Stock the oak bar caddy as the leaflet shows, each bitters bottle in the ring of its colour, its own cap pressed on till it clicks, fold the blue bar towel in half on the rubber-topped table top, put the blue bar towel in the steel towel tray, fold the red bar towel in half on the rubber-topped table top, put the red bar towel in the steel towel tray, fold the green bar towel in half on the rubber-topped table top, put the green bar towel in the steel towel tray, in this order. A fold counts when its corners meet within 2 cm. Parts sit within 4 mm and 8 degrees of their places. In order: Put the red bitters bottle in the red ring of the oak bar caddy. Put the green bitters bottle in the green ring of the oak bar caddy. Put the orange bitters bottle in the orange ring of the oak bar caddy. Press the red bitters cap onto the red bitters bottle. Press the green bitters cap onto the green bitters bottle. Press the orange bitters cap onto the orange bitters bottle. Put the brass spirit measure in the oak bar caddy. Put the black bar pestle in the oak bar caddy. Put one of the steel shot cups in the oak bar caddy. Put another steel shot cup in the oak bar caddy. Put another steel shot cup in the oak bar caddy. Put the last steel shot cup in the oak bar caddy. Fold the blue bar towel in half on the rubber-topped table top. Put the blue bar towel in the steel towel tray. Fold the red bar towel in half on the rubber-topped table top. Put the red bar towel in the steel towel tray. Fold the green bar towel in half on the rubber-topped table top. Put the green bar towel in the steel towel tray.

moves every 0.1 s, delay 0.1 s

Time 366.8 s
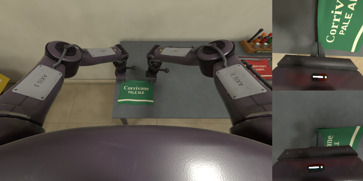C562 R532677360500600500497500400003e566564309 L480678362500600500497500400002e446565309 E500562

R500501500
R500500499
hold
L499499499
hold
hold
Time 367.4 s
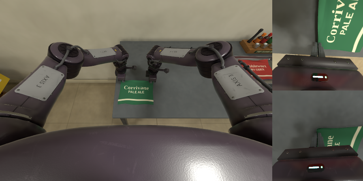C562 R532678361500600500497500400003e565565308 L479678363500600500497500400002e447566309 E500562

hold
hold
L499499497
hold
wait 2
R501499498500500500530 L500499498500501499530
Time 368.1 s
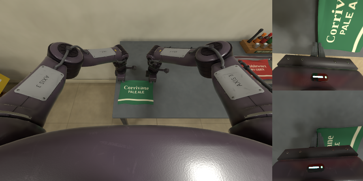C562 R531678361500600500497500400003e565565308 L479678363500600500497500400002e447566309 E500562

hold
R500499499 L499498498500500500500
hold
hold
hold
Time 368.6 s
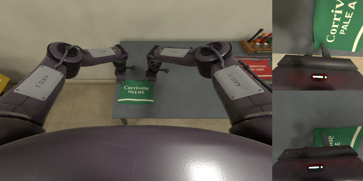C562 R532678361500600500497500400033e565565308 L479678362500600500496500400032e446566309 E500562

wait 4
R500498498
R500496498 L500497498
R500493498500500500506 L500493498500500500506
R501490498 L499489499
R501488498500500500511 L499487498501500500511
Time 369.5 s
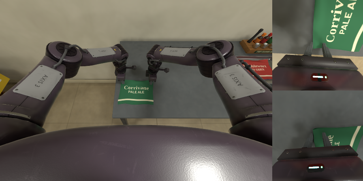C562 R531677361500600500497500400033e565564309 L479677362500600500496500400032e446565309 E500562

R500487498 L500487498
R500489498500500500513 L500489498
R500492498 L499492498
L499495498
R500498499
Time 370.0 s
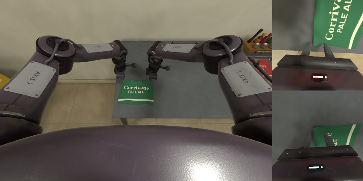C562 R531672361500600500497500400046e568560309 L479671362500600501496501400043e442561310 E500562

hold
hold
R501500499 L500501499
R500502499 L500502500
R500505500 L500505501
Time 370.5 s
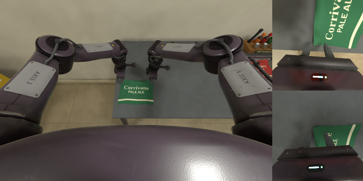C562 R532672361500600500497500400046e568560309 L479672363500600500496500400043e443561310 E500562

R500507502 L499508503
R499510502500501500500 L500511502
R499512501 L500512502
R500511500500500500500 L499511501
R501509499 L500509500500500500500
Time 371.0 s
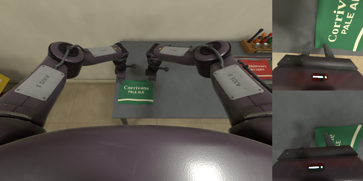C562 R531677362500600500496500400046e564565308 L479677365500600500496500400043e448566309 E500562

R500506499 L500506498
R500503498 L500503498
L498501498
hold
hold
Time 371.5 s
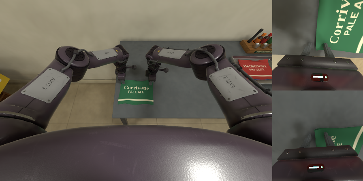C562 R531680362500600500496500400046e561567308 L479680365500600500496500400043e451569308 E500562

hold
R501500498
R501501498 L500500497
R500501498 L500502497
R500501498 L499502498
R500501498 L499501498
R500501498 L499501498
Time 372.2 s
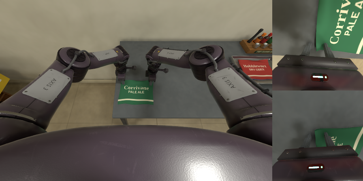C562 R531681363500600500496500400046e561568308 L479681365500600500496500400043e451570308 E500562

R500500498500500500494 L499502498500500500496
hold
hold
L499501498
hold
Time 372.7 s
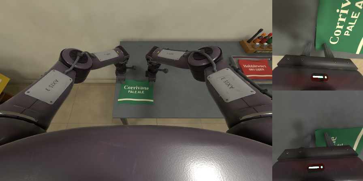C562 R531681363500600500496500400046e560569308 L479682365500600499496499400040e453571308 E500562

R500500499
R500500499500500500494 L499501498501500500493
R500500498 L499501497
R500500497501500500493 L499501497501500500494
R500500495 L499501496
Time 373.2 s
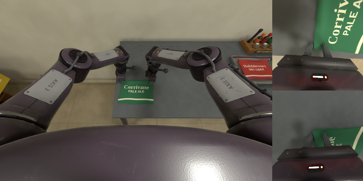C562 R531681363500600499496499400034e560569308 L479681365500600499496499400033e452570308 E500562

R500500495500500500495 L500501496500500500494
R500500495 L499501494
R501501495500500500496 L499502493500500500495
R501501494 L499501492
R501500494 L499501492
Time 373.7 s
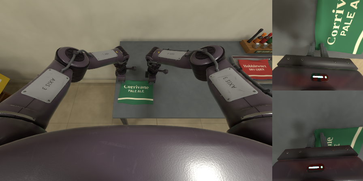C562 R531681361500600499496500400018e562568308 L480681364500600500496500400018e450569308 E500562

R500500494 L499502493
R500501495500500500493 L499502494500500500493
hold
R501501497500500500496 L498502496500500500496
hold
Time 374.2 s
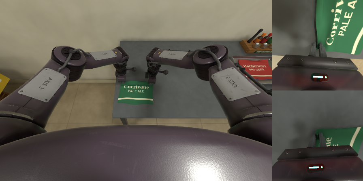C562 R531681360500600500496500400011e564568308 L480681363500600500496500400010e448569309 E500562

R501501498500500500497 L498501498500499500497
hold
L499502497
hold
R502501499500500500497
R502501500 L499502499
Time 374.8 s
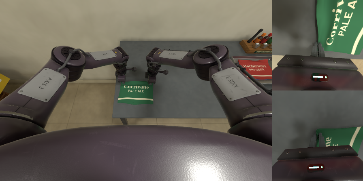C562 R531681360500600500497500400008e564567308 L480681362500600500497500400002e448569309 E500562

R502501500
hold
R502501500500500500497
hold
L499501499
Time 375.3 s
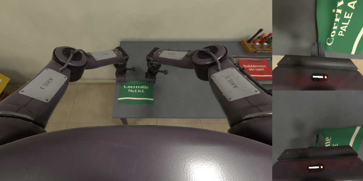C562 R531681360499600500497500400005e563568308 L480681363500600500497500400002e449569309 E500562

R503500499
R503499499 L499500498
R503496498 L498497498
R502493497 L498493497
R502490496 L498489495
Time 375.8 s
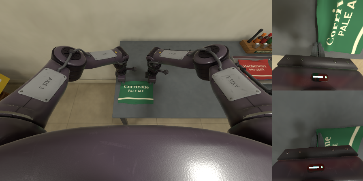C562 R531681360499600500497500400003e565567308 L480681362500600500497500400002e448568308 E500562

R502486495 L499486495
R502482494500500499497 L499483494
R502480493 L499480493
R501479492501501499500 L498478491
R501478489 L498477489
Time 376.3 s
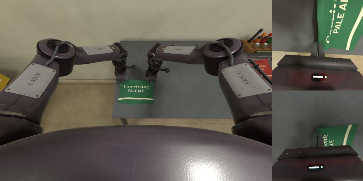C562 R531673358500600500497500400003e570561309 L479673360500600500497500400002e441562309 E500562

R501477487500500499500 L498477487500501501500
R501477484 L498477485
R501478483 L498478483
R501478482e510486499 L498479482
R501478482e509486499 L498479482
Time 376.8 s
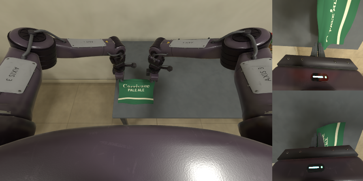C562 R531661351500600501496501400003e579553308 L479661353500600501496501400002e431554309 E500562

R501479482e509488499 L498479482e490486498
R501479482 L498479482e491485498
R501479482 L498479482
R501480481 L499480481
R501481480 L498480480
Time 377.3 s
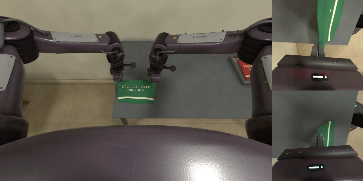C562 R530649342500600501496501400003e586546306 L479650344500600501496501400002e423546307 E500562

R500481479 L498481479
R500482479 L498482479
R501483478 L498483479
R501482478 L498483478
R501482479e504487496 L499483478e493487496
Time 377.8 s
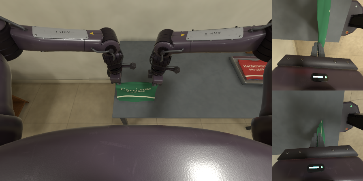C562 R530639331500600501496501400003e592541303 L478639334500600501496501400002e417541305 E500562

R501483478e502481496 L498483478e497482496
R500483478e502482496 L498482479e498482496
R500483478e502484496 L498482479e496487495
R500483480e500481495 L498483480e497488496
R501484482e500482495 L498484482e499483495
